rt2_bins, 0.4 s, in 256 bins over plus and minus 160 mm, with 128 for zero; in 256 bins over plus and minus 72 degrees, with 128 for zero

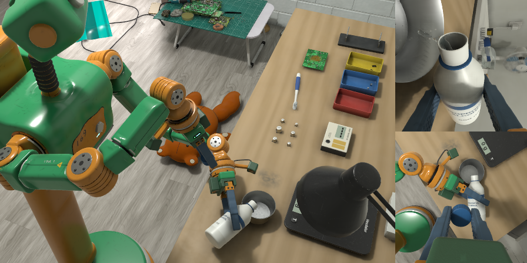R 416 45 250, 28 20 -94, 80 -59 11, 28. L 501 11 51, 50 -81 -32, 23 -22 95, 53. Camera 657 -557 1028, -27 63 -73, 92 39 -1

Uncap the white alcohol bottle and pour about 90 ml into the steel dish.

0 128 128 128 128 128 128 182 128 128 130 125 130 128 103
